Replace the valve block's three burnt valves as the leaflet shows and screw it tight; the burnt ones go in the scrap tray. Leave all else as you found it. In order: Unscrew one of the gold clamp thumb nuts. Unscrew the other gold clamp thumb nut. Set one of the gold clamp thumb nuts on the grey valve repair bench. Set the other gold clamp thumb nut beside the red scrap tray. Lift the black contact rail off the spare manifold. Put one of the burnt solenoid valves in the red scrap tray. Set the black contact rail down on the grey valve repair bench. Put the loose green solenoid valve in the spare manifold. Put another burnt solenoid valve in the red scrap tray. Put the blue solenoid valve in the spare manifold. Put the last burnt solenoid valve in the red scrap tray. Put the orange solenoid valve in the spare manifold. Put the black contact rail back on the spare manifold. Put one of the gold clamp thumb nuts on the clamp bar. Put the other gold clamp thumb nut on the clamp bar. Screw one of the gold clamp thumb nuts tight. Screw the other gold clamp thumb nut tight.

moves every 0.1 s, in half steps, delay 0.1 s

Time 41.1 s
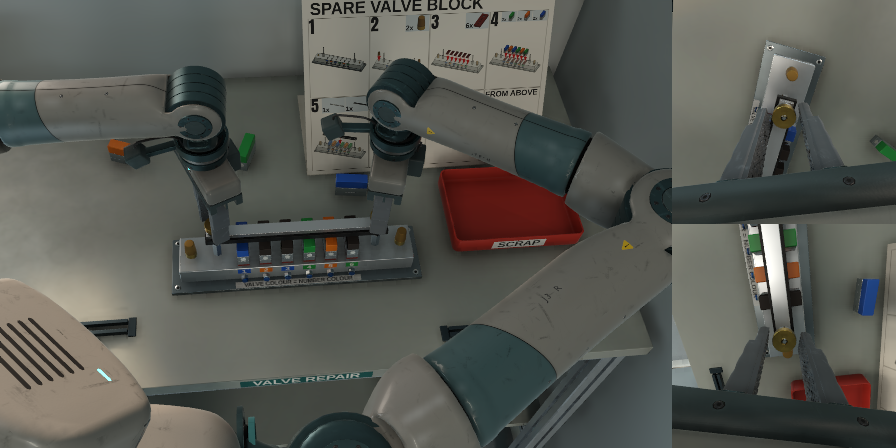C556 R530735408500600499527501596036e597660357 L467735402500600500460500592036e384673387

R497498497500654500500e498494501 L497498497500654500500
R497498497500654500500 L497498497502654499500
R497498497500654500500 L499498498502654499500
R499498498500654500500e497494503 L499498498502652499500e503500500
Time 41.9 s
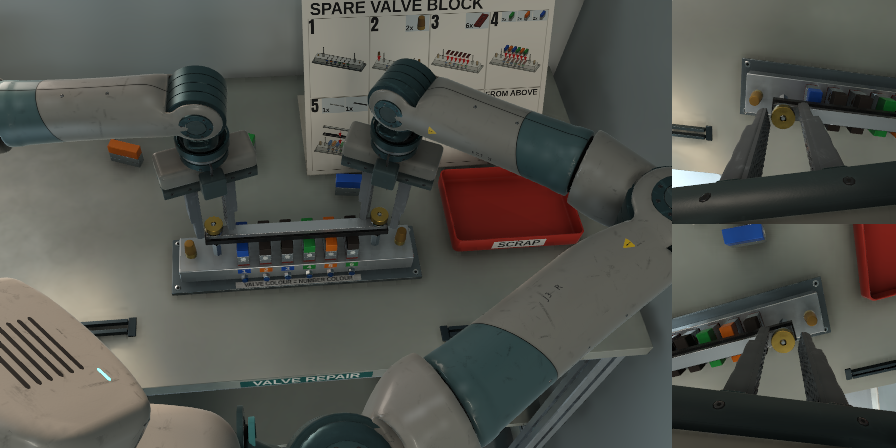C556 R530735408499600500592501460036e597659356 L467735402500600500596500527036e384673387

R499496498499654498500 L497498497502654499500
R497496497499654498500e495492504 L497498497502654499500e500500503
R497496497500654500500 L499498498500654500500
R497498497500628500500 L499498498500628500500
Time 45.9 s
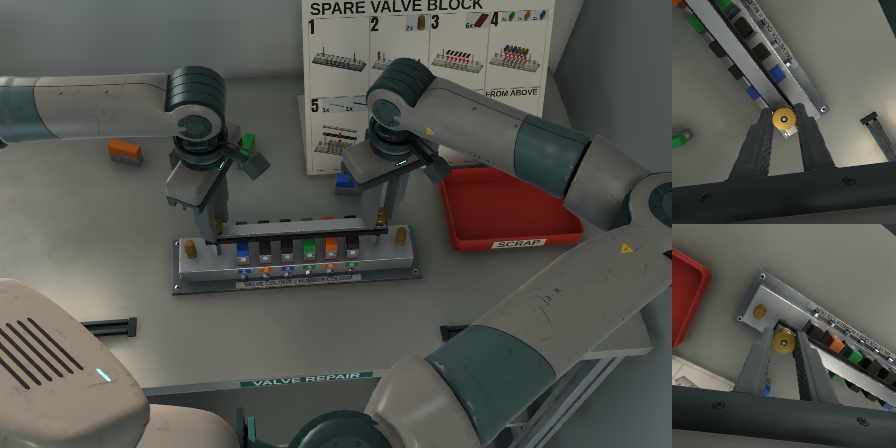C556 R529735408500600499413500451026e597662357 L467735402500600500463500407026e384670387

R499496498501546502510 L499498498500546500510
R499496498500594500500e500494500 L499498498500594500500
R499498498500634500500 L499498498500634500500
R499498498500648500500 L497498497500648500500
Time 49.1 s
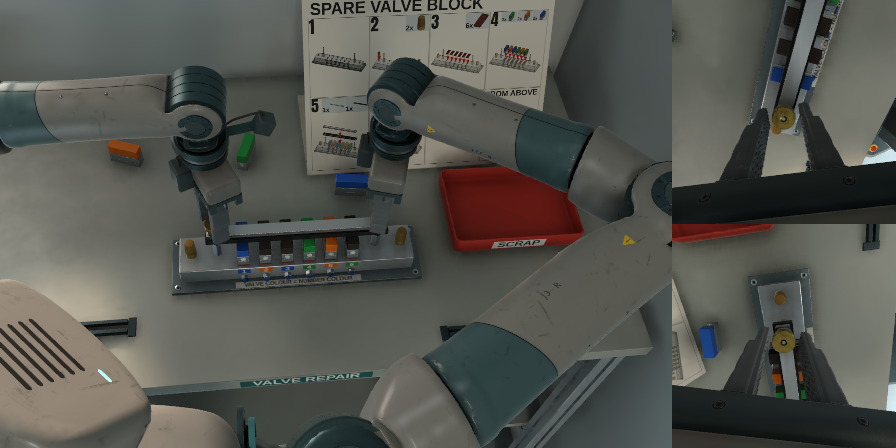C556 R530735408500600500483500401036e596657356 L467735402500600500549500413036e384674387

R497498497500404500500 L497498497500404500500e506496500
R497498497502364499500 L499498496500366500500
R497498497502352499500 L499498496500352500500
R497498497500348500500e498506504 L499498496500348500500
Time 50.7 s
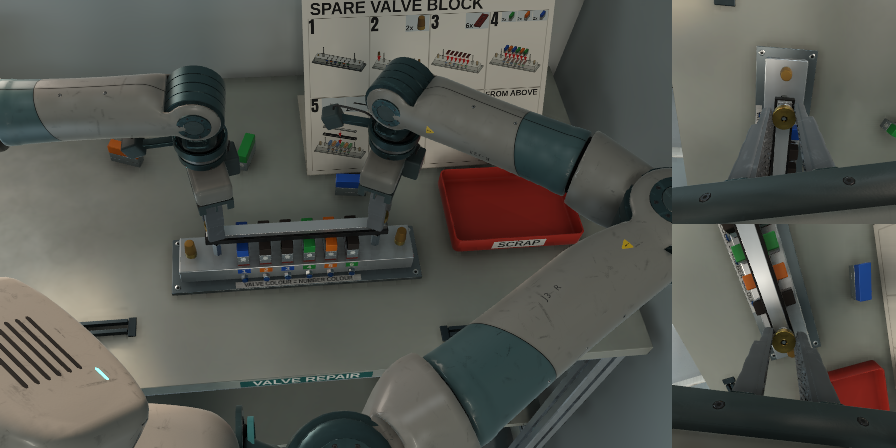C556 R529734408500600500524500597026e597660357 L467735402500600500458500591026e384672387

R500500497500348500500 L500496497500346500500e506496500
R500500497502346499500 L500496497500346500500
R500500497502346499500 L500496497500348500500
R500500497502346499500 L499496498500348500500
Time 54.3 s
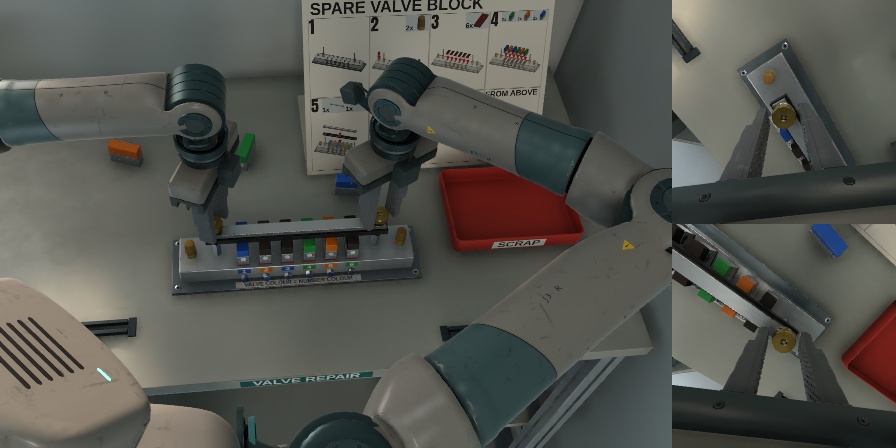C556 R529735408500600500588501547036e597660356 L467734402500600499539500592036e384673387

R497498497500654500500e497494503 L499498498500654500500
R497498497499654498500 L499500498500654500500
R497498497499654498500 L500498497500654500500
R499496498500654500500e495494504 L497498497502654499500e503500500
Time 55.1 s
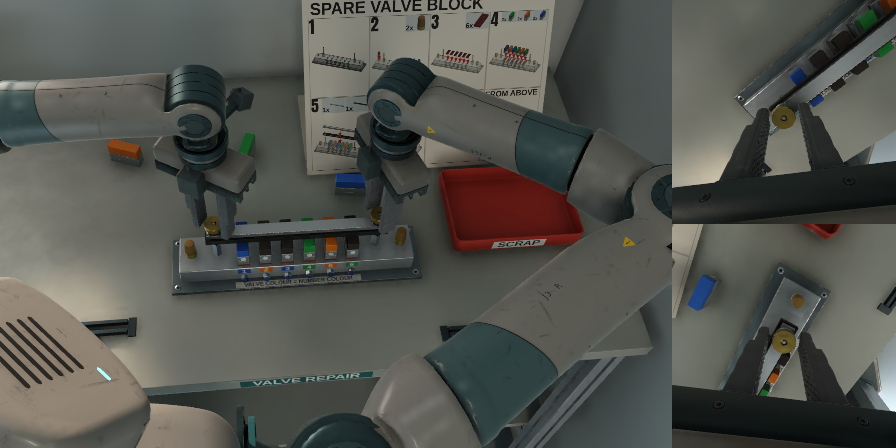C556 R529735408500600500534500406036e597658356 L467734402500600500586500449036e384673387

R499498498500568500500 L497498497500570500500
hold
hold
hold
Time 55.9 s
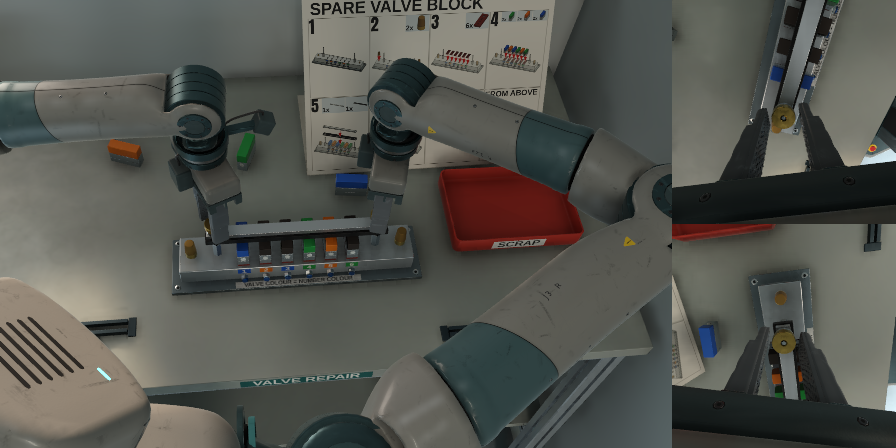C556 R530735408500600500488500401027e597658356 L467734402500600500553500415034e384674387

R497498497502352499500 L500498497500352500500
R497498497500346500500 L500498497500348500500
R497498497500346500500e497506505 L499498498500346500500
R497498497500346500500 L499498498500346500500
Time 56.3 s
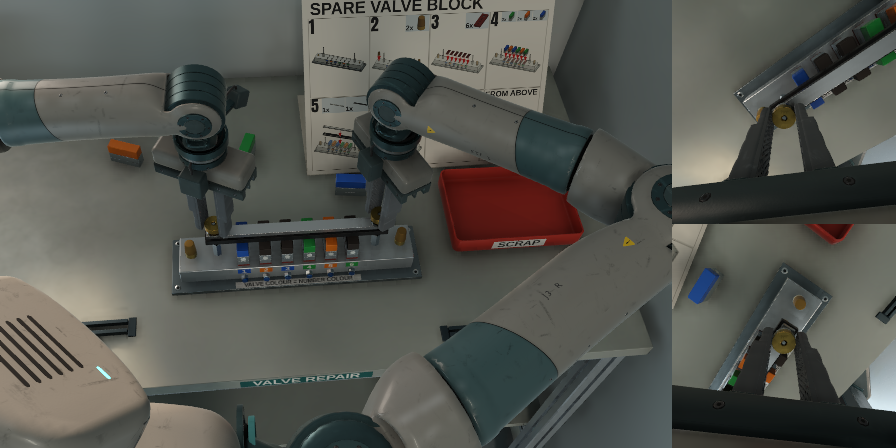C556 R530735408500600500560500420027e597659356 L467734402500600500597500476026e384673387

R497498497500346500500e497500503 L499498498500346500500
R499498496500346500500 L499498498500346500500e506498500
R499496496502346499500 L499498498500346500500
R499496496502346499500 L500498497500346500500
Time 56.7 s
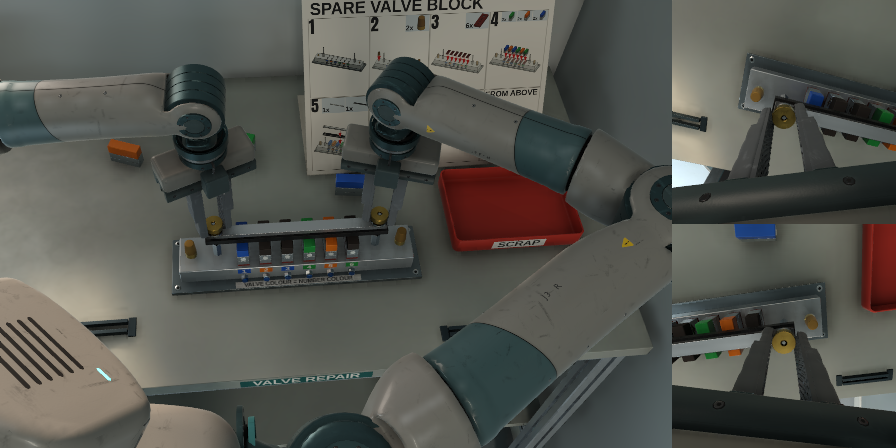C556 R529735408500600500600500493027e596659357 L467734402500600500582500558026e384673387

R499496496500346500500 L499498498500346500500
R499496496500346500500e498512504 L499498498500346500500e503496500
R499496496500346500500 L499498498500346500500
R500496497500346500500e497502503 L499498498500346500500
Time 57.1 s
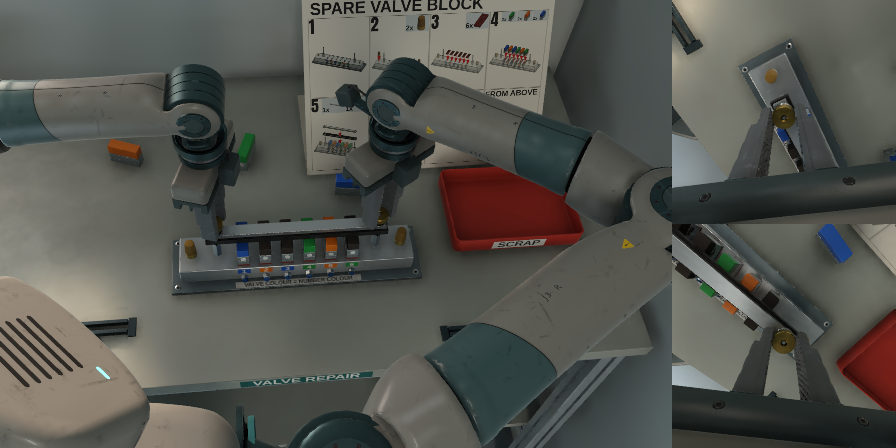C556 R529735408500600500570500571027e597660357 L467734402500600500510500599026e383673387

R500496497500346500500 L499498498500346500500
R500496497502346499500 L499498498500346500500
R500496497502346499500e498504504 L499498498500346500500e504496499
R500496497502346499500 L500498497500346500500
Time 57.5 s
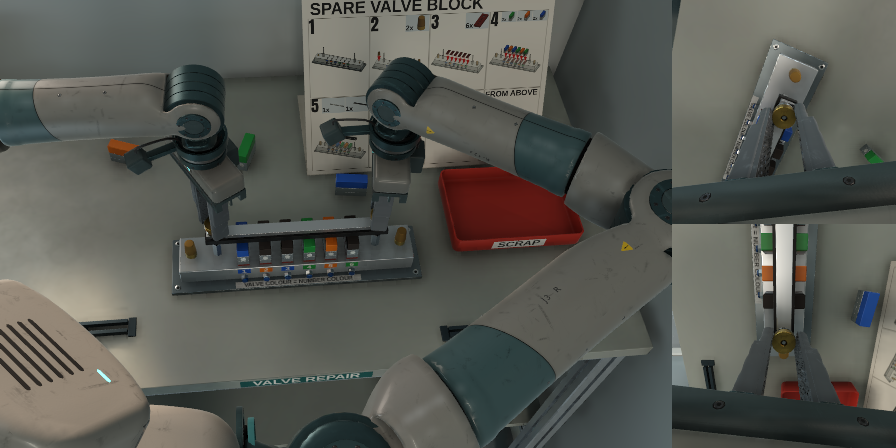C556 R529735408500600500492500600027e597661356 L467734402500600500431500573026e384672387

R500496497502346499500 L500498497500346500500
R500496497502348499500e497506505 L500498497500346500500
R502496499502348499500 L500498497500346500500
R500496500500346500500e498502504 L499498498500346500500
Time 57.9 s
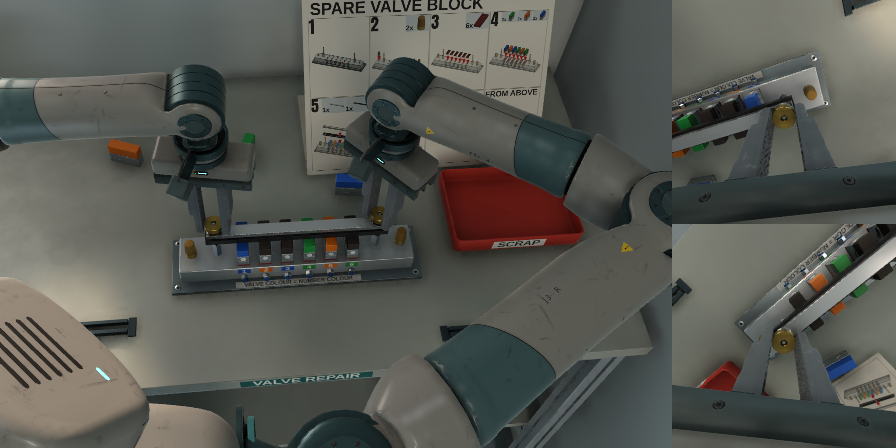C556 R529735408500600500420500560027e597662357 L467734402500600500400500496026e384672387

R499496498500346500500 L499498498500346500500
R499496498500348500500 L499498498500350500500e503494500
R499496498500384500500 L499498498500386500500
L500498497500432500500
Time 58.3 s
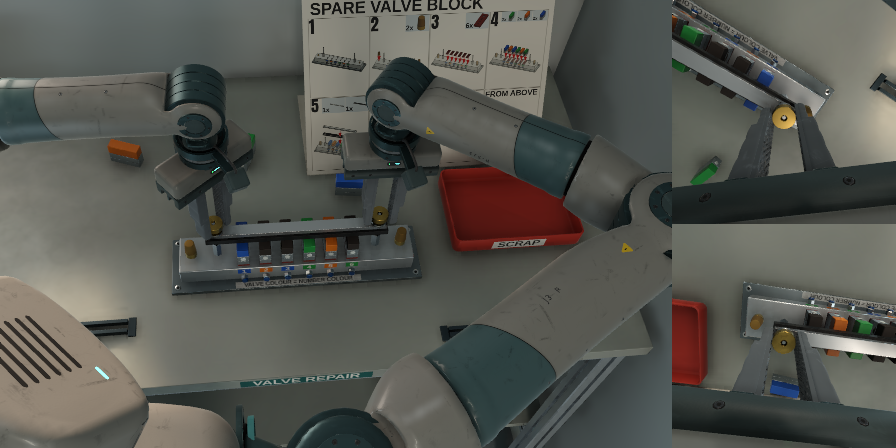C556 R529735408500600499402500479027e597662357 L467734402500600500438500422026e384672387

R499496498500472500500
hold
hold
hold
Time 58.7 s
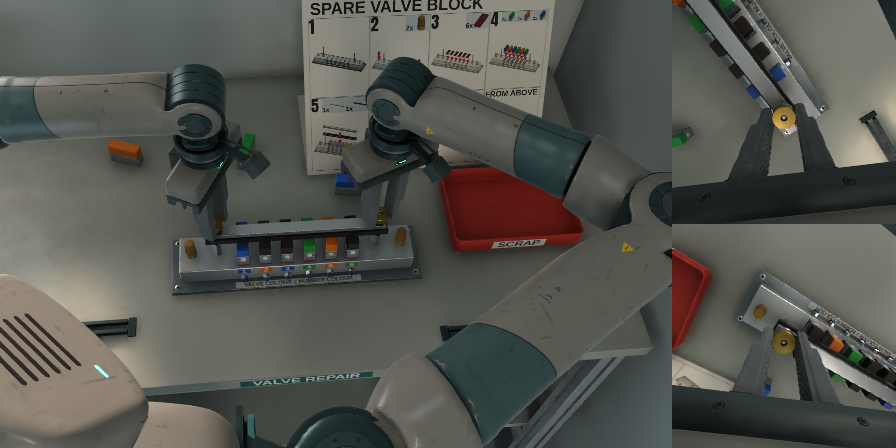C556 R529735408500600499413500451027e597662357 L467734402500600500463500407026e384671387

R499496498501548502510 L500498497500548500510
R499496498501594502509 L500498497500596500500
R499498498500634500500e497496503 L499498498500636500500
R497498497500648500500 L497498497500648500500
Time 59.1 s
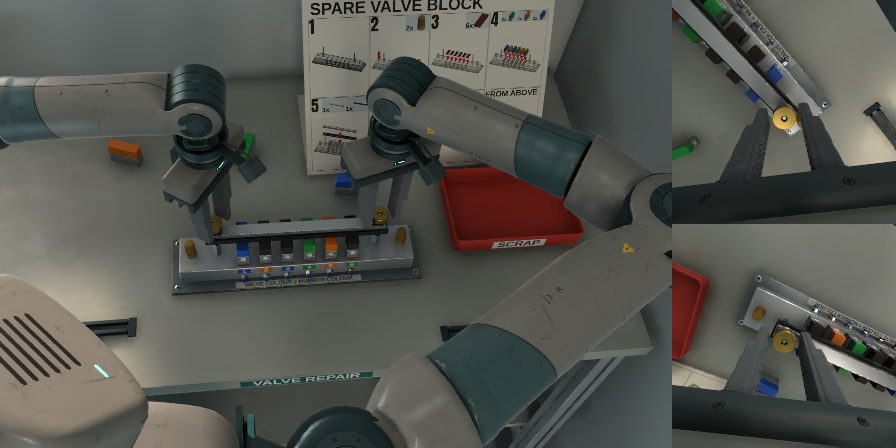C556 R530734408500600500405500469036e597663357 L467734402500600500446500416036e384671387

R496498498500652500500 L496498498500652500500e500502500
R497498497500654500500 L497498497500652500500
R499498498500654500500 L499498498500654500500
R500498497500654500500e498496501 L500498497500654500500
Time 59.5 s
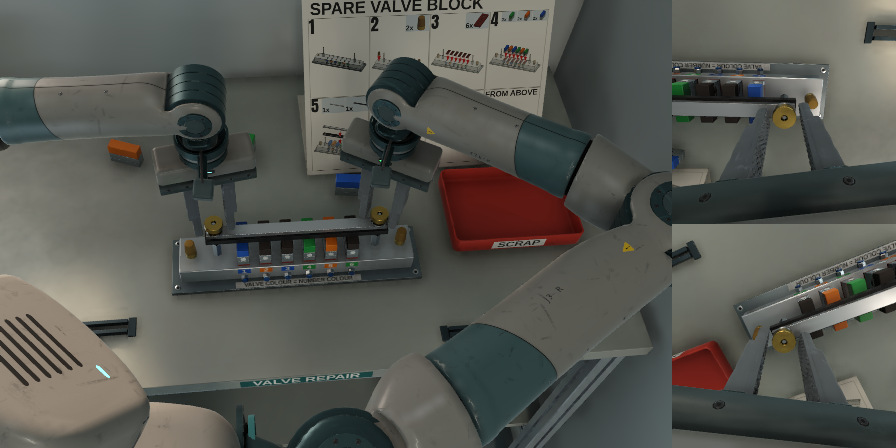C556 R529734408500600500413500549036e597662357 L467734402500600500401500483036e384671387

R499498498500654500500 L499498498500654500500e503498500
R497496497500654500500 L497498497500654500500
R497496497500654500500 L497496497500654500500
R497498497500652500500 L497498497500654500500
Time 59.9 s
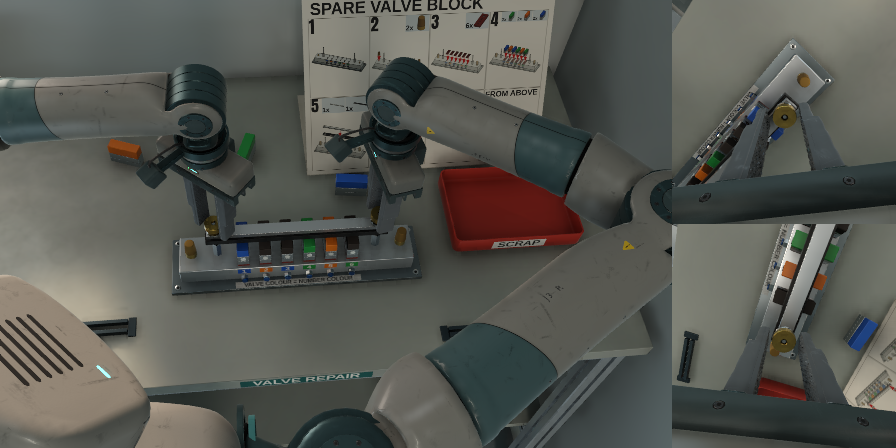C556 R529734408500600500480500598036e597661357 L467734402500600500423500563036e384671387

R499498498500652500500e500496500 L499498498500654500500
R500498497500654500500 L499498498500654500500
R499498498500654500500 L499498498500654500500e503500500
R497496497500654500500 L497498497502654499500
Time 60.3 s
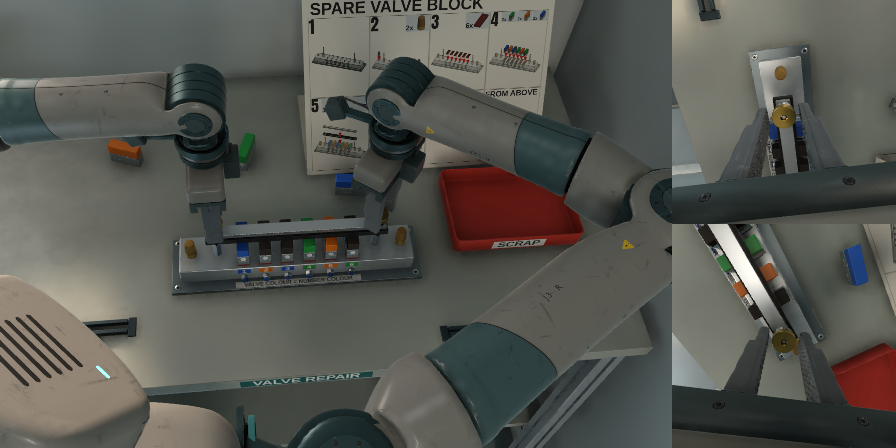C556 R530735408500600500561500579036e597660357 L467734402500600500497500600036e384672387

R497498497500654500500 L497498497502652499500
R497498497500654500500 L497498497502652499500
R499498498502654499500e498494501 L499498498500654500500e503500503
R499498498502654499500 L499498498500654500500
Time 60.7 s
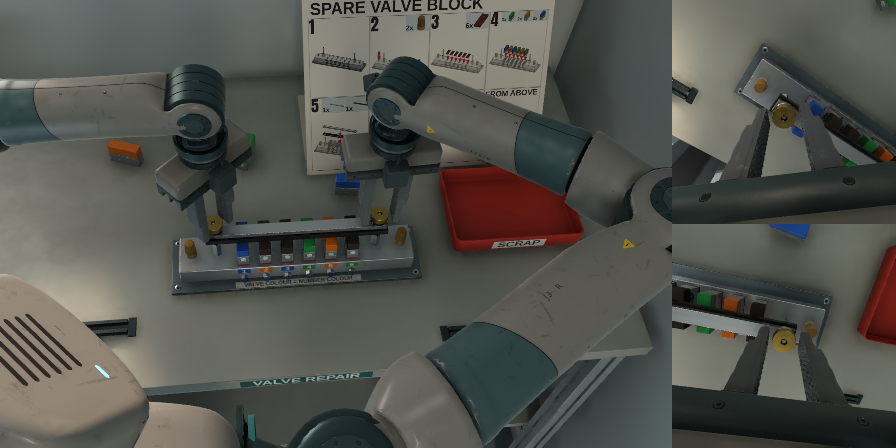C556 R529734408500600499600500506036e597660357 L467734402500600500573500568036e383672387

R499496498500652500500 L499498498500654500500
R497498497500652500500 L499498498500654500500
R499496498500654500500e497496503 L499498498502654499500e500500500
R499498498500654500500 L499498498502654499500
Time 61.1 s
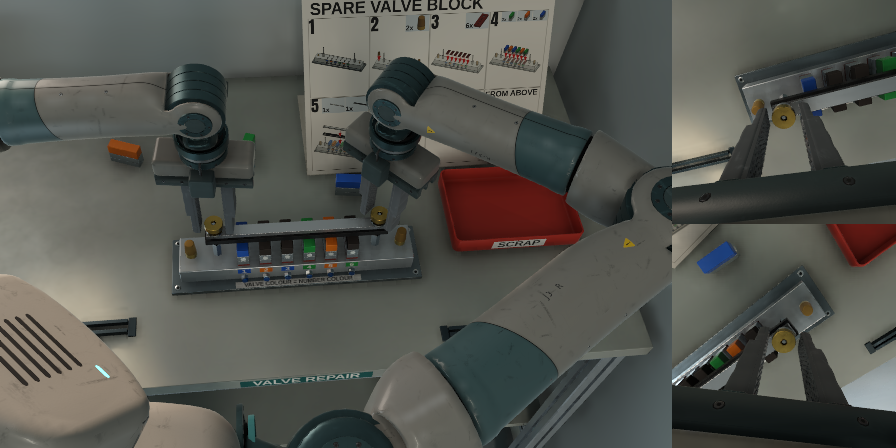C556 R529734408500600500570500429036e597660357 L467734402500600500599500489036e384672387

R499498498500650500500 L497498497500650500500
R497498497500616500500 L497498497500614500500
L499498496500568500500
hold
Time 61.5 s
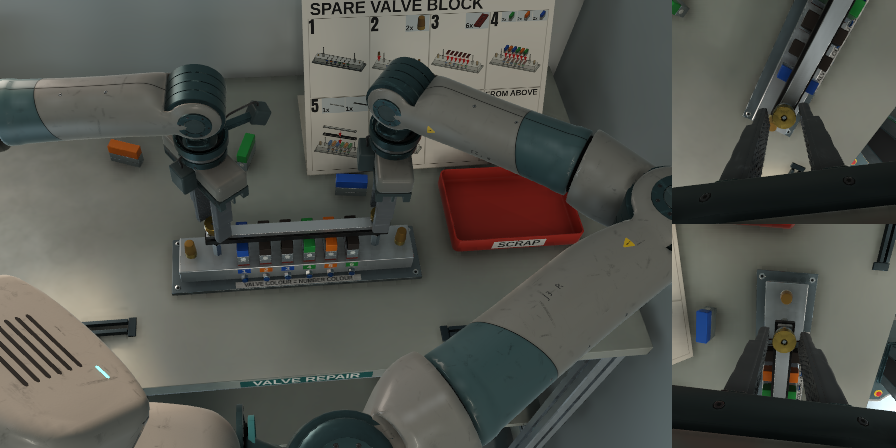C556 R529734408500600500496500400036e597659357 L467734402500600500560500420036e384672387

R499496498500508500500
hold
L499498498
R499498498500482500481e497492503 L499498498500482500481
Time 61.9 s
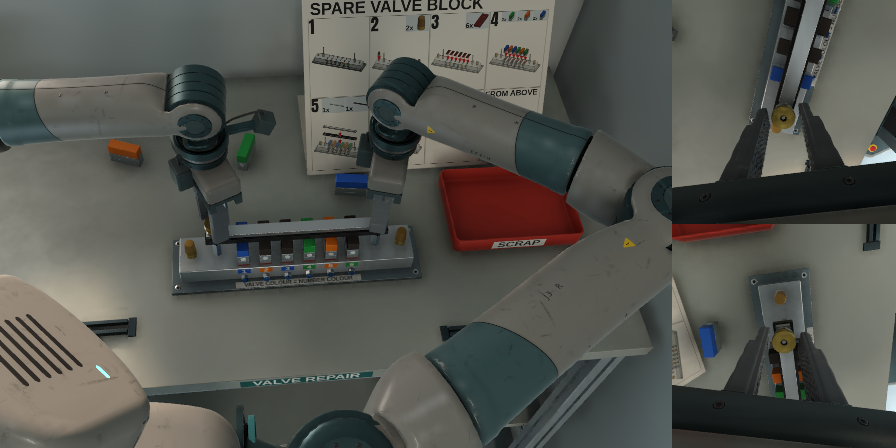C556 R529734408500600500484500401036e597659357 L467734402500600500550500413036e384672387

R497498497500440500500 L499498498500440500500
R497498497502396499500 L499498498500396500500
R499498498502366499500 L497498497500366500500e501498502
R499498498502354499500 L497498497500354500500
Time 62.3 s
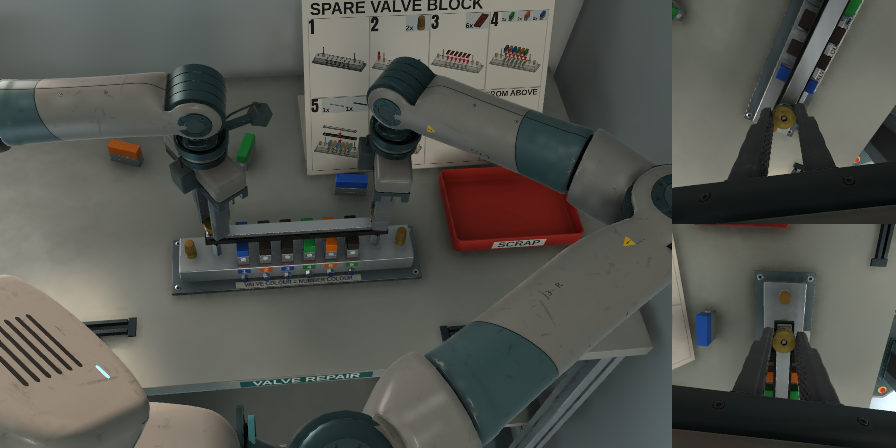C556 R529734408500600500508500400026e597659357 L467734402500600500570500428026e384673387

R499498498500350500500 L497498497500350500500
R499498498500348500500 L499498496500348500500
R499498498500348500500e498502501 L499498496500348500500e503498503
R500498497500348500500 L500498497500348500500
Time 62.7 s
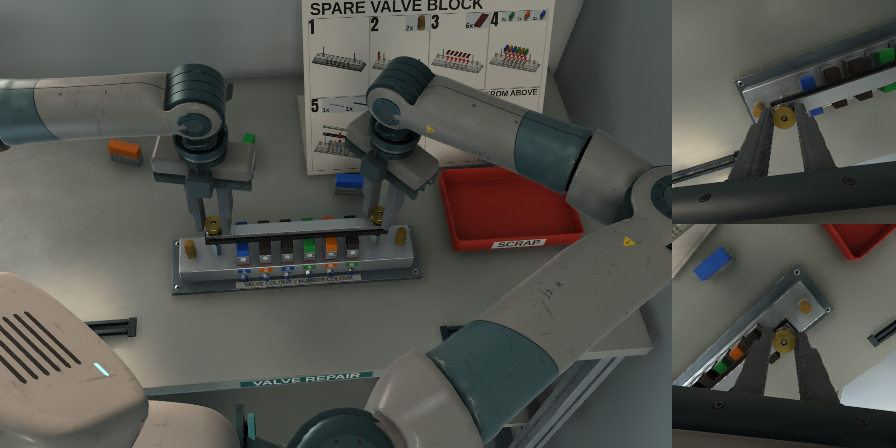C556 R529734408500600500579500438026e597660357 L467734402500600500600500502026e384672387

R500498497500350500500 L500498497500350500500
R500498497500350500500 L500498497500350500500
R499498498500348500500e500504503 L500498497500350500500
R499498498500348500500 L500498497500348500500
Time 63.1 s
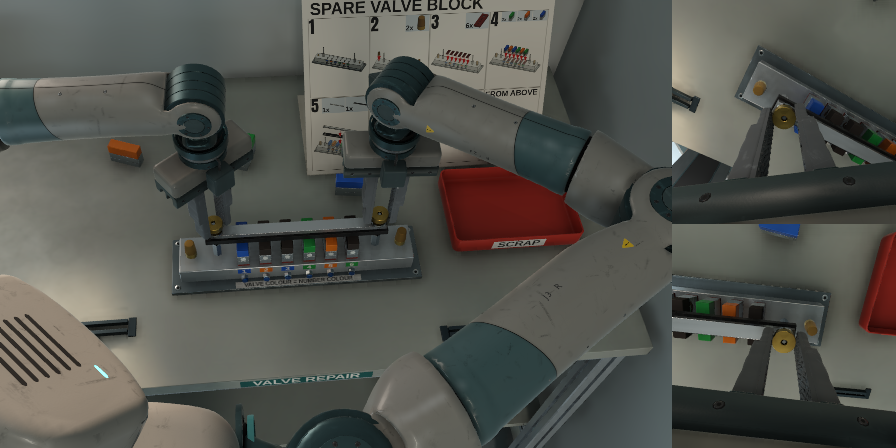C556 R529734408500600500598500518026e597660357 L467734402500600500565500576026e384672387

R499498498500348500500 L500498497500348500500e504496499
R499498498500350500500 L500498497500348500500
R500496497500350500500e500500500 L500498497500348500500
R500496497500348500500 L500498497500348500500
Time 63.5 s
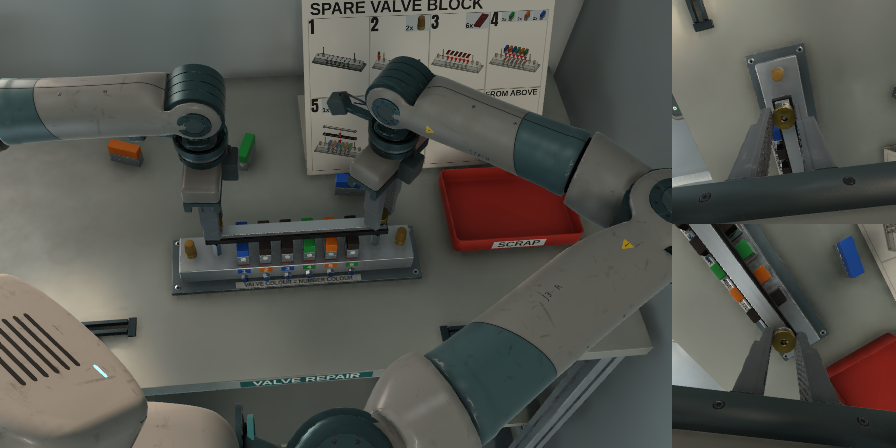C556 R529734408500600500552500585026e597661357 L467734402500600500487500599026e384672387

R500496497500348500500 L500498497500350500500
R500496497500348500500 L499498498500350500500e503498500
R500496497500350500500 L499498498500350500500
R500496497500350500500 L499498498500348500500
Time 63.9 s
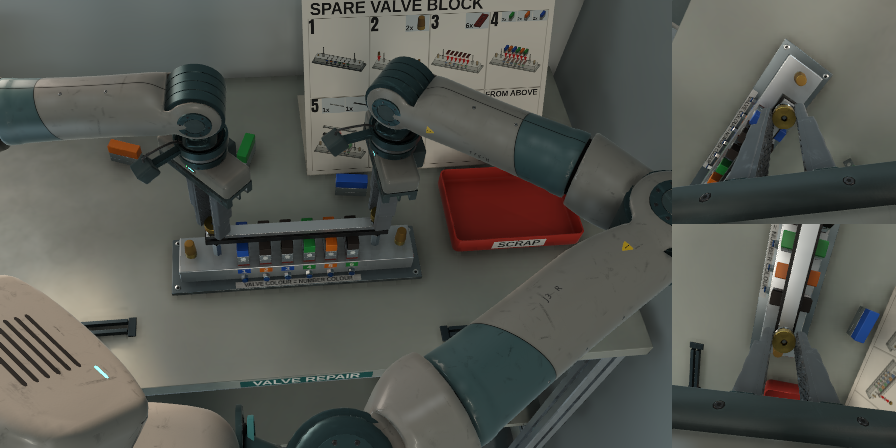C556 R529734408500600500471500596026e597661357 L467734402500600500417500556026e384672387

R500496497500348500500e497504505 L499498498500348500500
R499494498500348500500 L499498498500348500500
R499494498502348499500 L499496498502348499500
R499492498502350499500e497498503 L499494498502348499500e498496501
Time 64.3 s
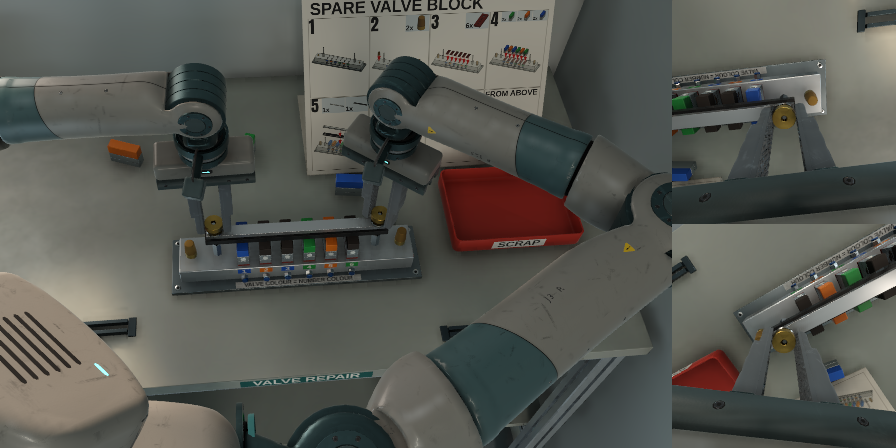C556 R529734408500600500409500542026e597662357 L467734402500600499403500476026e384671387

R499492498502360499500e497498503 L499492498502360499500
R499492498500400500500 L499492498500400500500
hold
hold
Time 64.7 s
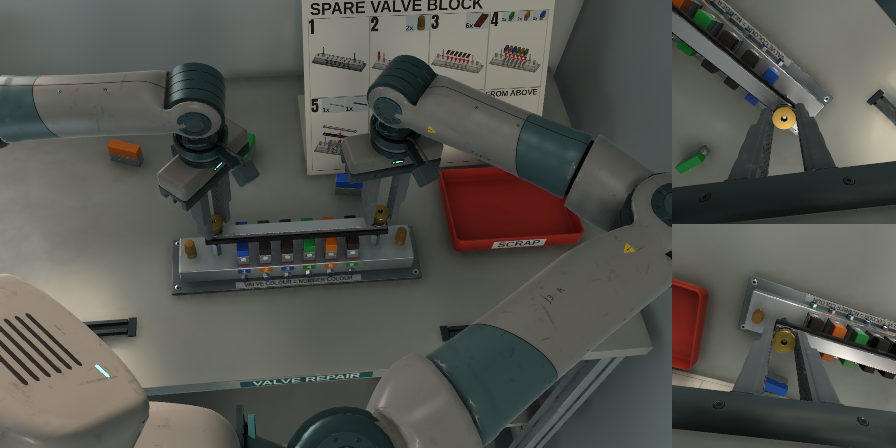C556 R530733408500600500406500467026e597662357 L467733402500600500448500415026e383670387

R497496497502494499500
hold
hold
R499494498
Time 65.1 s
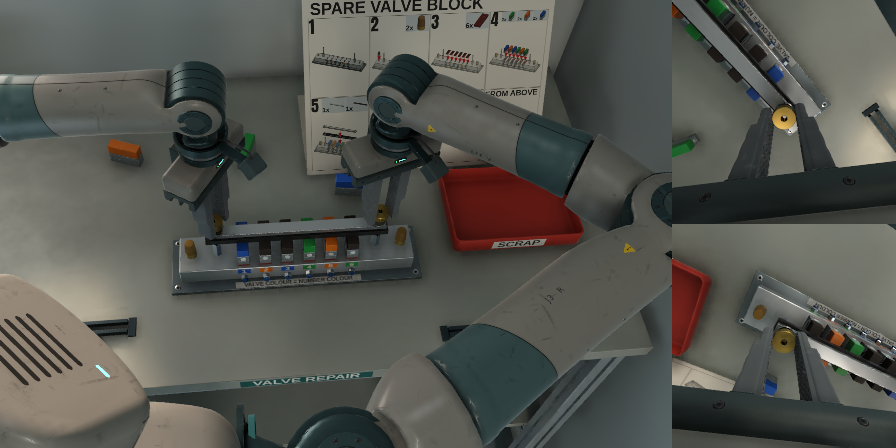C556 R529733408500600500409500459026e597662357 L467733402500600500455500410026e384670387

R499482498 L497492497
R500464497500502500500 L497486497
R508452494500514500500 L497474497
R518450490500534500500 L497466497500504500500
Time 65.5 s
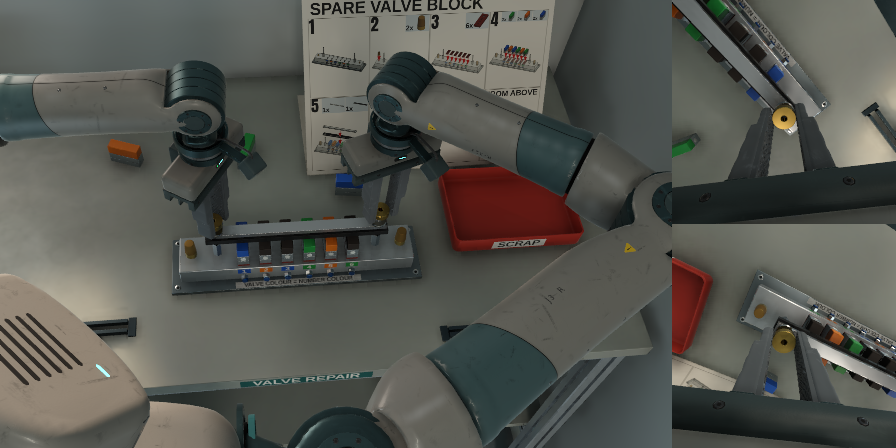C556 R529731408500600500409500459026e597661357 L467733402500600500455500411026e384670387

R538474483500570500500 L489460496500524500500
R559504476500604500500e532506452 L478460495500552500500
R573542472500628500500 L461468494500590500500
R578570471500638500500 L449480493500620500500
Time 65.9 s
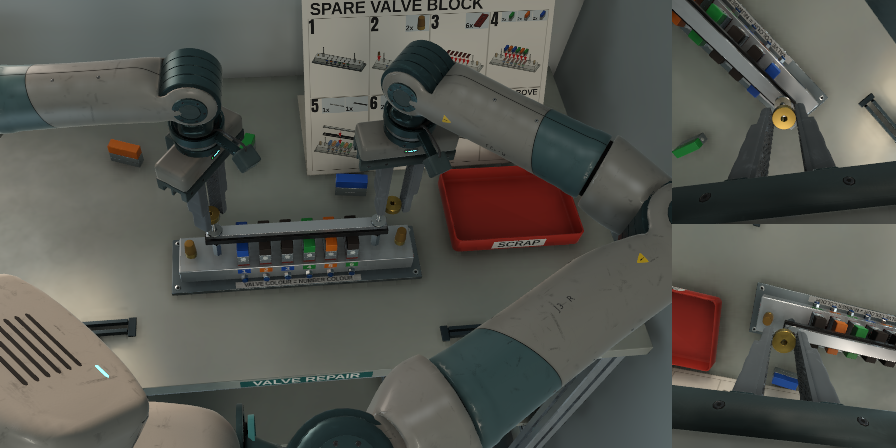C556 R535726406500600500401500489026e600661352 L466727402500600500446500416026e383667387

R578590471500640500500 L441504492500638500500
R579602470500640500500 L438526492500646500500e441526492
R578602471500638500500 L438554492500648500500e444540493
R576600472500634500500 L438572492500648500500
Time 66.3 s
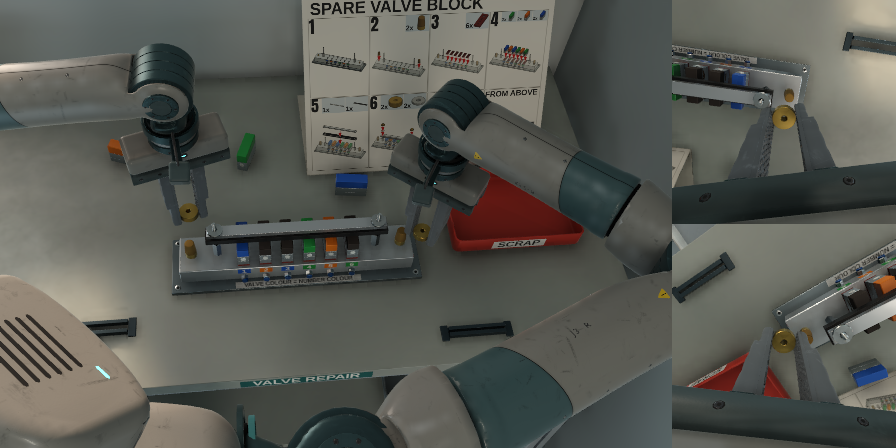C556 R547739402500600500421500561026e607667341 L458726401501600500404501471026e374668386

R566590476500616500500 L440586491500646500500
R550578481502588499500 L440594491501644502500
R532562486502556499500 L440596491501644502500
R515542490502530499500 L441594492501644502500e448550482
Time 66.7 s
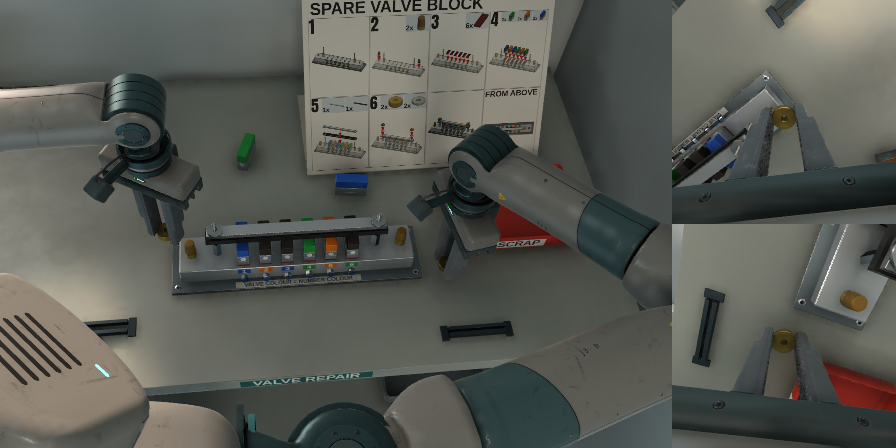C556 R559755398500600499476501597026e610672333 L448739400500600500413500550026e364677384

R506526495 L444590493500634500500e453542482
R500512497 L455580494500608500500
L468566493500576500500
L482548494500544500500
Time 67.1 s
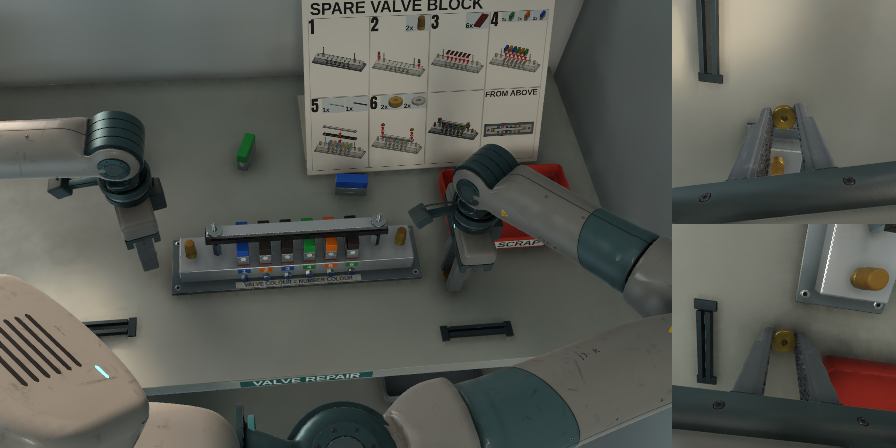C556 R561761398500600500489500599026e611674332 L439754399500600500470500595026e356684381

L492532496
L496516498
hold
hold
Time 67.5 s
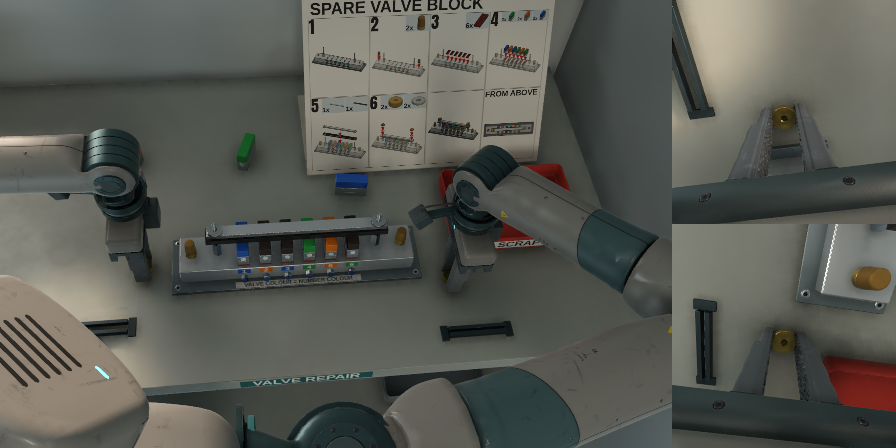C556 R561761398500600500489500599026e611674332 L437761398500600500489500599026e355688380

R499498498500500500515 L499500498502500499515
hold
hold
L499498498500500500500
